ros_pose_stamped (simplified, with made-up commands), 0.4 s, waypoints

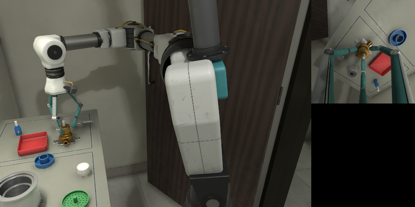R 519 -247 60, 1 0 -100, 82 57 0, 46, tips 0 -29 199, 27 14 200, -25 15 199. Base. Camera 88 512 548, 10 -89 -44, -99 -12 0
pose: {position: {x: 0.5192, y: -0.2467, z: 0.0596}, orientation: {x: 0.463, y: 0.886, z: 0.001, w: 0.004}}
gripper: {position: 0.0460}
thumb: {thumb_x: 0.0000, thumb_y: -0.0287, thumb_z: 0.1988}
index: {index_x: 0.0268, index_y: 0.0142, index_z: 0.1997}
middle: {middle_x: -0.0253, middle_y: 0.0148, middle_z: 0.1993}
base: {forward: 0.0000, left: 0.0000, turn_left: 0.000}

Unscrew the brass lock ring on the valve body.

pose: {position: {x: 0.5190, y: -0.2468, z: 0.0602}, orientation: {x: 0.531, y: 0.847, z: 0.001, w: 0.003}}
gripper: {position: 0.0470}
thumb: {thumb_x: 0.0000, thumb_y: -0.0299, thumb_z: 0.1996}
index: {index_x: 0.0263, index_y: 0.0149, index_z: 0.1997}
middle: {middle_x: -0.0256, middle_y: 0.0148, middle_z: 0.1993}
base: {forward: -0.0001, left: 0.0000, turn_left: 0.000}
